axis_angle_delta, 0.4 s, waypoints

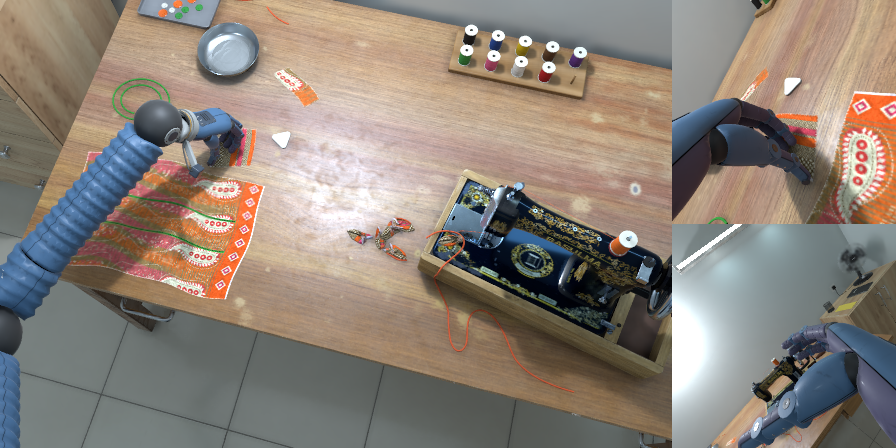R 660 -100 496, 14 99 -6, 99 -14 0, 116, tips 15 -27 139, 23 111 142, 6 111 142, -11 111 137. L 595 880 19, -8 -1 -100, -97 -22 8, 35, tips 15 -16 144, 23 -66 142, 6 -67 142, -10 -67 137. Camera 512 181 1337, 15 31 -94, 86 -50 -2

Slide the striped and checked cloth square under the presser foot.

right position: 0.0 0.0 0.0
left position: 0.1 0.0 -0.6; rotation: -0.74 0.67 0.03 0.1; gripper: 3.5; thumb: 0.0 -0.1 0.0; index: 0.1 0.0 0.0; middle: 0.0 0.0 0.0; ring: 0.0 0.1 0.0
